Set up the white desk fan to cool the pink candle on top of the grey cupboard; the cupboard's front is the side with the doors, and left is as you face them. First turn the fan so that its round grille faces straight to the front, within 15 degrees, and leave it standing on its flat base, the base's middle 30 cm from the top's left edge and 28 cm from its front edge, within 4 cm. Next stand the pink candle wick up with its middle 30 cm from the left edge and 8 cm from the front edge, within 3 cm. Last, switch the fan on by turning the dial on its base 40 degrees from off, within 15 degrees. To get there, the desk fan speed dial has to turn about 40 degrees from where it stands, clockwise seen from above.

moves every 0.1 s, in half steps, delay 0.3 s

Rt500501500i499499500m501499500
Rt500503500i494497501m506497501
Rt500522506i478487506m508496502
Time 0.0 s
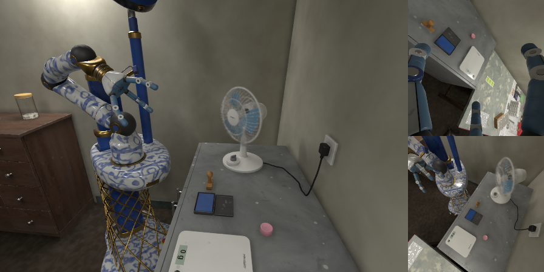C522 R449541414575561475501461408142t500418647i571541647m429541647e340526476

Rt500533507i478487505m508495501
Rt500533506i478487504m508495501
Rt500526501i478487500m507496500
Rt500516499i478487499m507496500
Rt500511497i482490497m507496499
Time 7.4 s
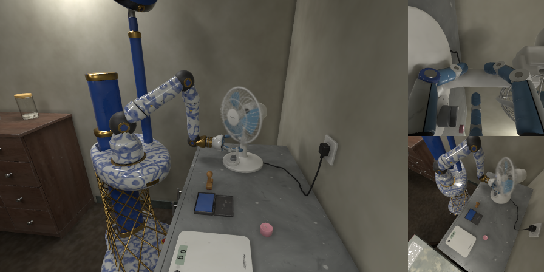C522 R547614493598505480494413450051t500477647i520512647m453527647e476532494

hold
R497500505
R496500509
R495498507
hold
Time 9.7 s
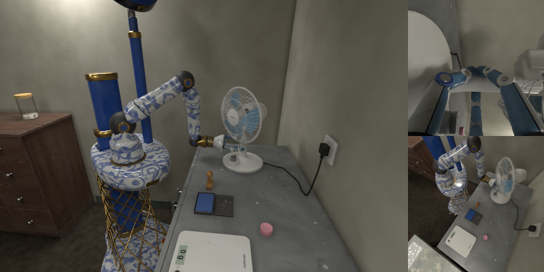C522 R547615494598505480494414450022t500492647i506504648m464521647e476532495

Rt500520486i472484475m531482487
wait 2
R498494500
R498488500
R498478500t500522485i470483473m533482485
R498470500t500525482i468482468m537480482
R500470500t500528479i465481464m542480478
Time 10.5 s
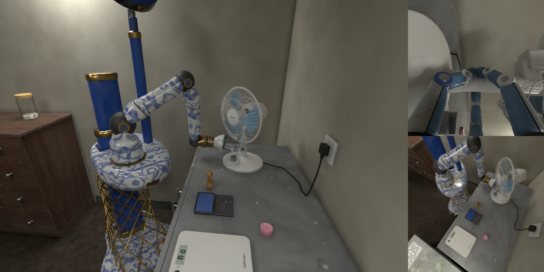C522 R547614493598505480494413450018t500494645i505503646m465519646e476531495

R500472500t500530476i464481461m544482476
Rt500530477
hold
hold
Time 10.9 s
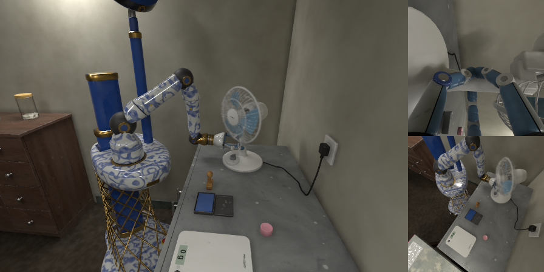C522 R548611493598506480495414450018t500493645i504502646m462511646e474527493

hold
R500492498500502500500
R499492496
R499492496500504498500
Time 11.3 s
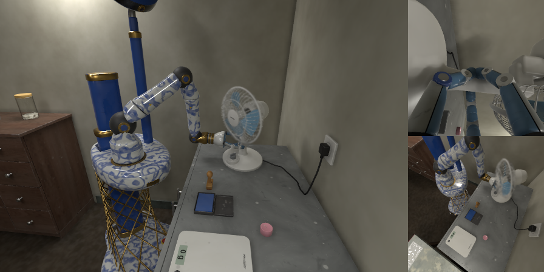C522 R548610494598505480494414450018t500494645i503502646m462510645e474527493

R499494496498504498500
R502494498498504500500
R499494496500504500500
R501494494500506498500
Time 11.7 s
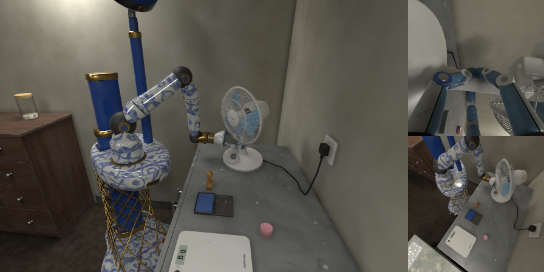C522 R548609493597505478493414450017t500494645i503502646m462510645e474527493

R501494494500510500500
R505494493498512500500
R506494488500516500500
R507494486500520498500
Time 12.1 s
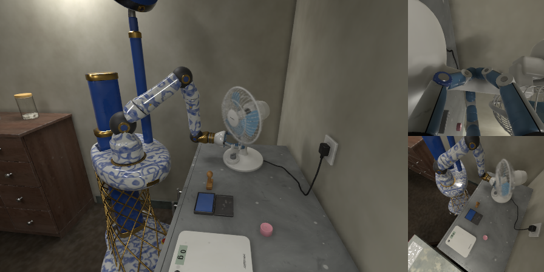C522 R548609492597505475492414450017t500494645i503502646m462510645e474527493

R507490484500522498500
R508488482498524500500
R510490479498528500500
R511492477500530500500
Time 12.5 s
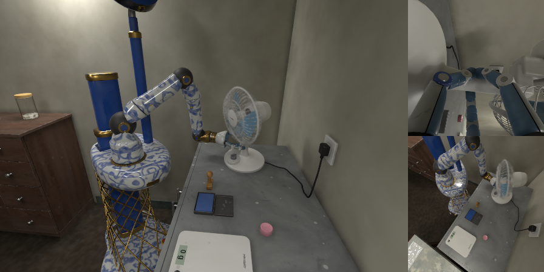C522 R550609490593505464486414451017t500494645i503502646m462510645e474528494

R513494477500530500500
R511492477500530498500
R511494477500530498500
R510494479500526500500
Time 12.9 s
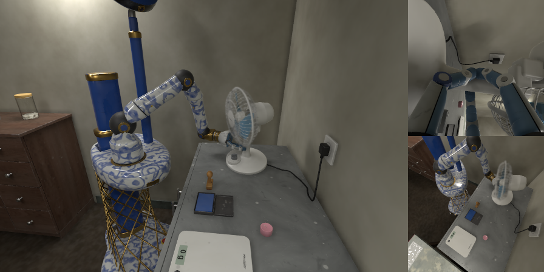C522 R552609485585506447478413455017t500494645i503502645m461509645e476531495

R510494479498524500500
R507492484498520500500
R507494486500516500500
R504494489500514500500
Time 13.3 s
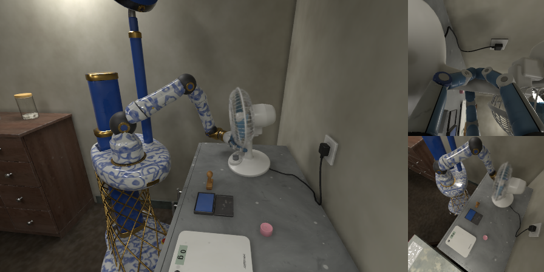C522 R555609479570506429468414461017t500494645i503502645m461509645e479537495

R502492491500510498500
R501494494498506498500
R501494496498506500500
R501494496
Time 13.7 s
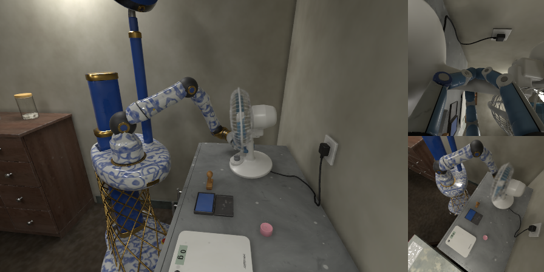C522 R556608477562506422464414465017t500494645i503503645m461509645e480539495

R501492496500504500500
R499492496500504500500
R499494496500504500500
R500498498
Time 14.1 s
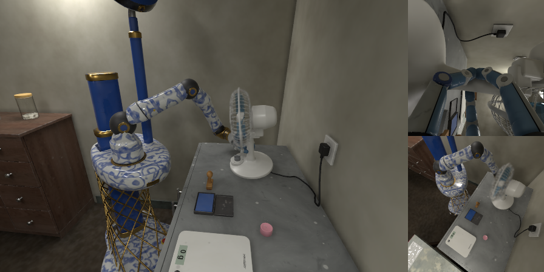C522 R557608476559505419462413467017t500494645i503503645m461509645e481541495

R500504500
R500508502
R500512502
R500510500
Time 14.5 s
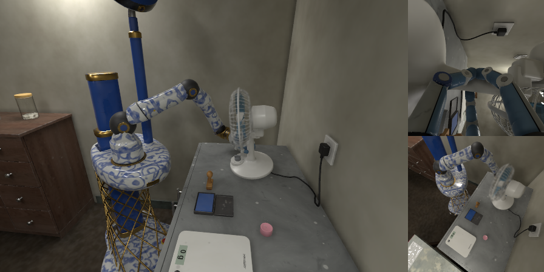C522 R557609475557505418462414468017t500494645i503503645m461509645e481541495

R498508500
R498508500
R498508500
R498506500
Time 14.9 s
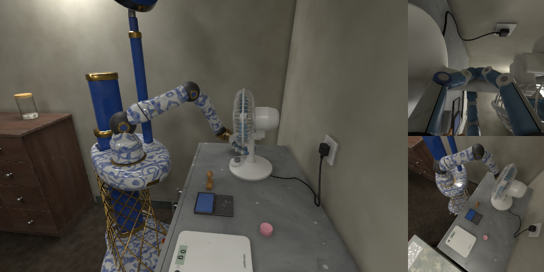C522 R557612476557505418462413468017t500494645i504502646m463512646e482545496

hold
hold
R495506497t500514490i477488480m525490491
Rt500483502i509506500m481511500
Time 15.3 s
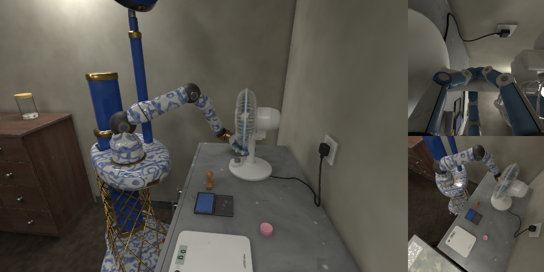C522 R558613476557505418461413468017t500494645i504502646m464514646e483546496

Rm479512500
R495500495t500481502i508507500m479512500
Rt500480501i507510500m490505499
R498504498t500495500i506512499m502498499
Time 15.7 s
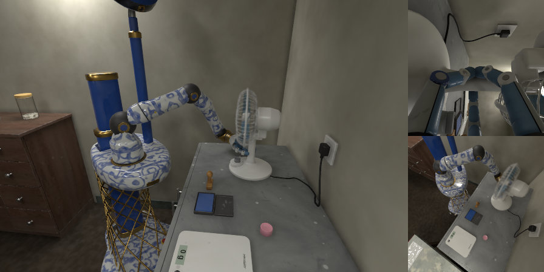C522 R558613476557505418461414468036t500483646i509502645m454521647e483546496

Rt500504500i506514499m506496500
Rt500509500i510514501m506496500
Ri511512504
Ri507503504m502499500
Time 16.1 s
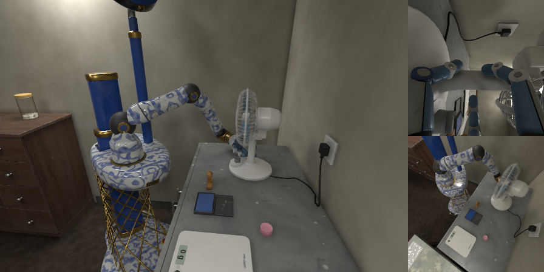C522 R557614476557505418462413468058t500469647i517511644m446525646e483546496

Ri499493503
Ri496486502
R498500502t500488500i503498499m519496501
R495502515t500483500i510506498m514499501
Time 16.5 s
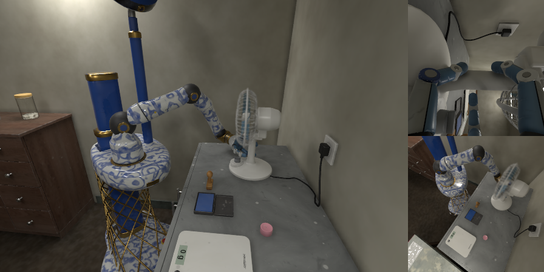C522 R557614476557505418462413468058t500477647i527520648m451522646e483546496

R489504531t500484500i511510498m510500501
R477502544m501501500
R466498551
R455496557
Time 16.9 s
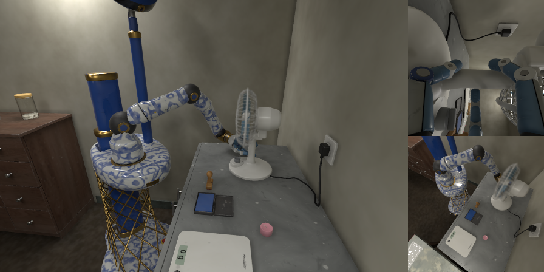C522 R557614478557505418462413468059t500464647i530517647m464520647e483547497

R447498557502502500500
R425504533506506501500
R406506501513510503500
R401496471521510501500
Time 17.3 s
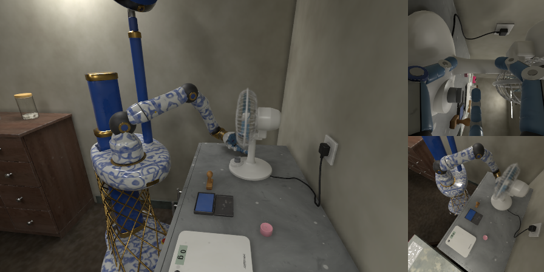C522 R549614489557506418462413468068t500459647i536521647m463521647e480547502

R410482446528512498500e475416463
R426470424530514497500e471408445
R439466413528514498500
R451466402526514496500
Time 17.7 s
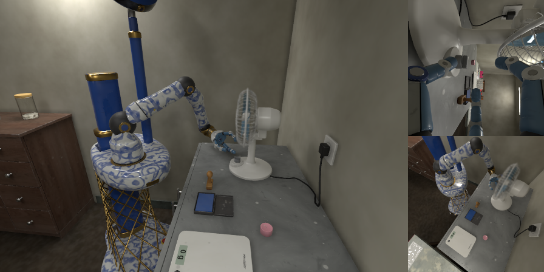C522 R528614486553517417460419458068t500459647i536521647m463521647e475534500

R460468396524514497500
R465472391522514499500
R469476390520514500500
R473482391518512500500
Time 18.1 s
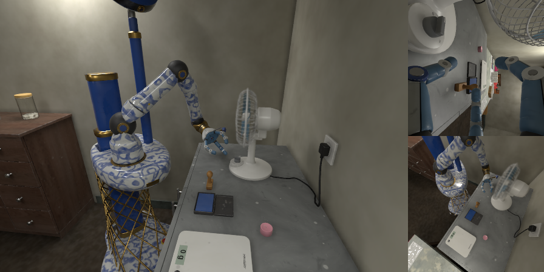C522 R518608470548530417455427448068t500459647i536521647m463521647e470520490

R477488388518510500500
R481494387521508501500
R487498386521506501500
R499504387521504501500
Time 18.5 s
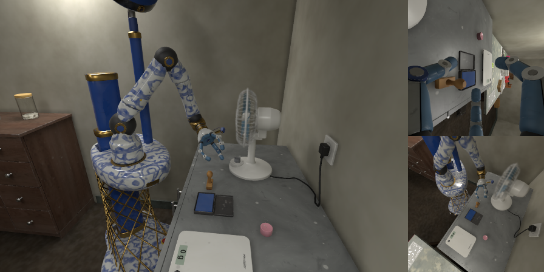C522 R512604447541541419450435442068t500458647i536521647m463521647e460507475

R510510391523500501500
R527514393523498501500
R543516398521494501500
R557520407519492502500
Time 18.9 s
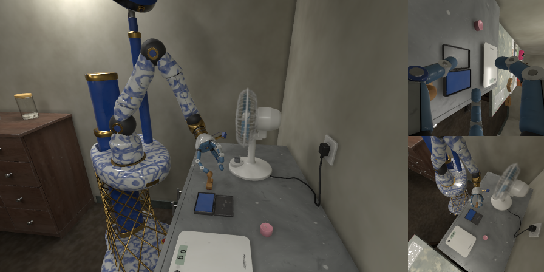C522 R510605424538553424449444435068t500458647i536521647m463521647e451500463

R564522412518490500500
R571522414516490500500
R571520416514490499500
R571518425514488499500
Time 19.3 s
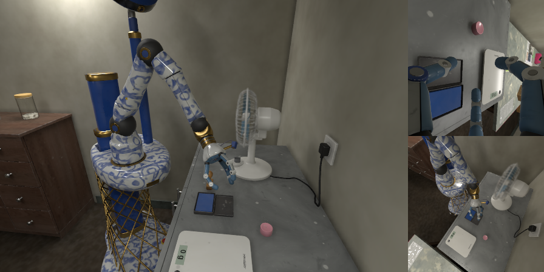C522 R520609404539564434452454426068t500458647i536521647m463521647e450500452

R566518430512488497500
R553514445507492496500
R538510461505494497500
R522504481
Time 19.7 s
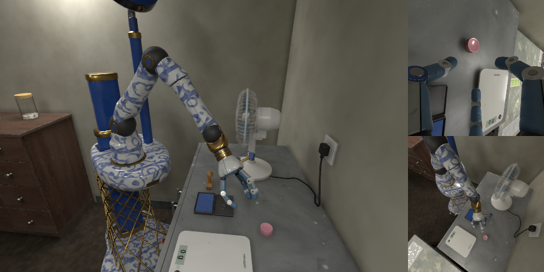C522 R534614387543571444457462418068t500458647i536521647m463521647e457507442

hold
hold
R502500500
R503502497
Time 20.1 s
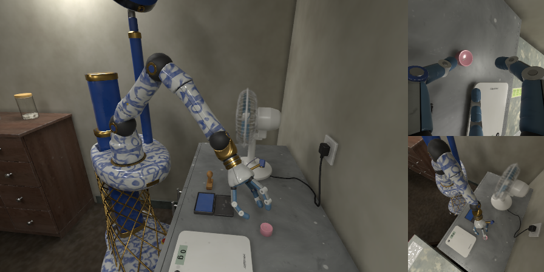C522 R541616380546572448459465415068t500458647i536521647m463521647e461512437

R513512493
R524524486
R529534481
R528536479500500500500
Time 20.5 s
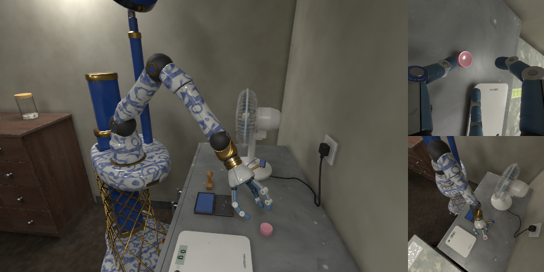C522 R542617380546572448459465415068t500458647i536521647m463521647e462513436

R523536483
R518536488
R510532492
R506526492
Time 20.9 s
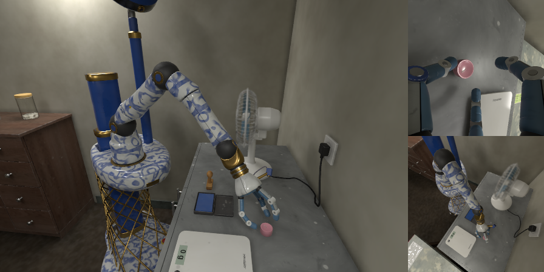C522 R547623376546572448459465415068t500458647i536521647m463521647e467519434

R503514495
hold
hold
Rt500508500m506496500
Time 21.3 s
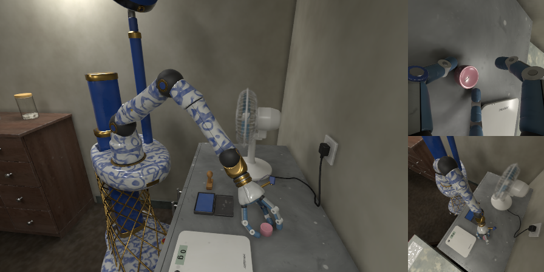C522 R549630374546572448459466416068t500458647i536521647m463521647e470525431

Rm503498502
Rt500508500m503498501
Rt500508500m503498502
Rt500507500m505497501
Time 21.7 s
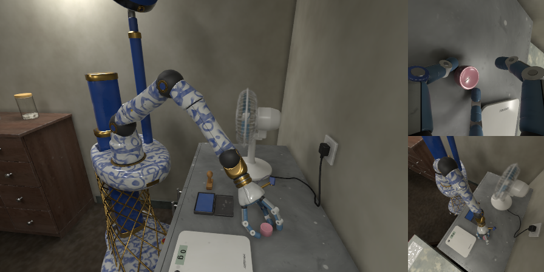C522 R549630374546572448459466415063t500463647i536521647m466520647e470525430

Rm505497501
Rm506496500
Rm507496499
Rm508495498
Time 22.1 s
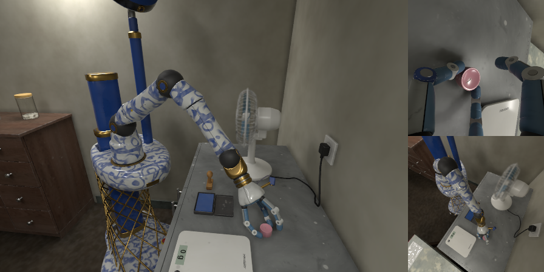C522 R549630374546572448459466415054t500472647i536521647m470517649e470525430

Rt500503499m508495498
Rt500504498m507495498
Rt500506498
R500498500t500507497m506495498
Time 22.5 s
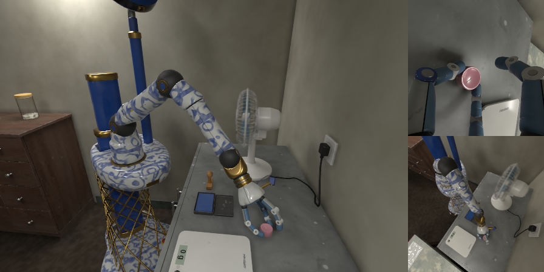C522 R549630374546572448459466415051t500472647i536521647m474516649e470525430

R500486500t500508497
R497468503
R486446511500498500500
R473428518500496500500
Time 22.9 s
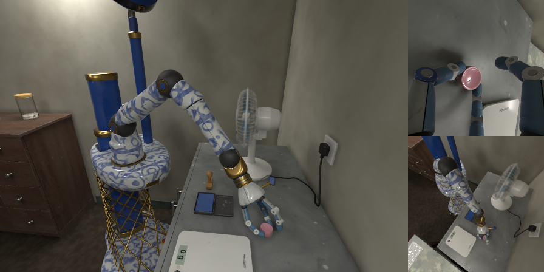C522 R549630374546572448459466415050t500473646i536521647m476517649e470525430

R456420532500496500500
R445424547500496502500
R437428559500494502500
R433438566
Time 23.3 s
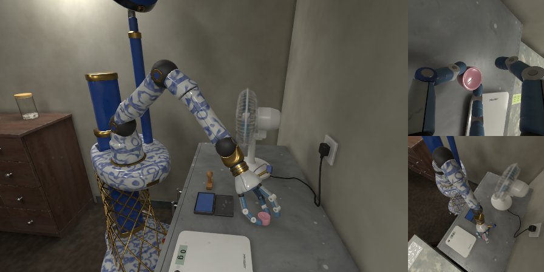C522 R544616378547572449461466415049t500474646i536521647m476518649e462514436

R431446575502496500500
R434454580502494500500
R435462584500494502500
R440472587500496502500
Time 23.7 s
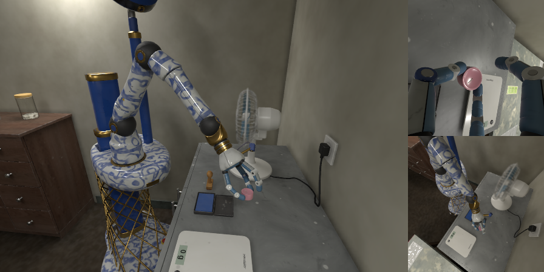C522 R531602392549572451464466413049t500474646i536521647m476518649e447500446

R443480595500496502500
R446486598500494502500
R451494603500494502500
R456502604502496502500
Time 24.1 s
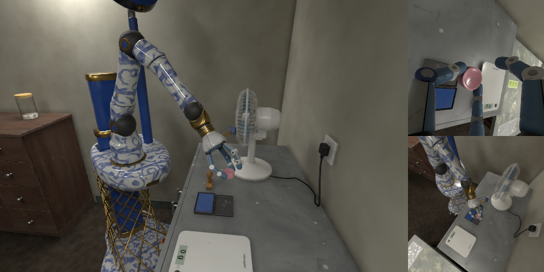C522 R520595408551572453467465412049t500474646i536521647m476518649e435493453

R464510604502496502500
R468518606500494502500
R477528606500494502500
R481534607500494502500
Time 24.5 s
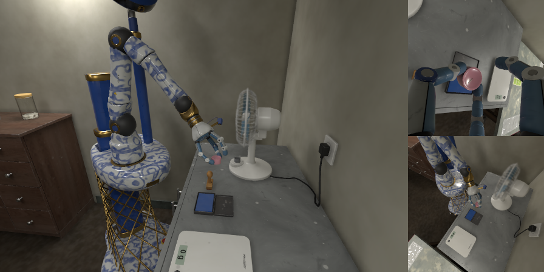C522 R510594429553572455471466411049t500474646i536521647m476518649e423490461

R489544605
R494550600502496500500
R501560596502494500500
R504568589500494500500
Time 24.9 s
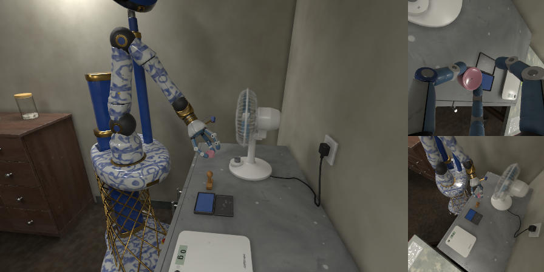C522 R505600451554572457475465410049t500474646i536521647m476518649e423490465

R507578578500494502500
R508582564502494500500
R507576541
R505562521
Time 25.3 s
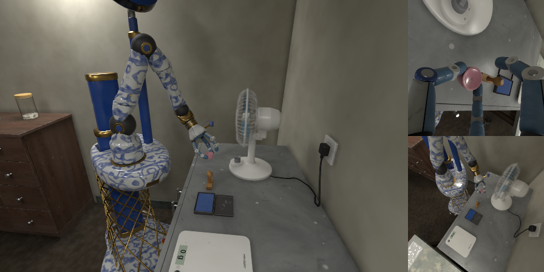C522 R505613470555572458477465409049t500474646i536521647m476518649e441495469

R502544508
R498526502
hold
R500502498
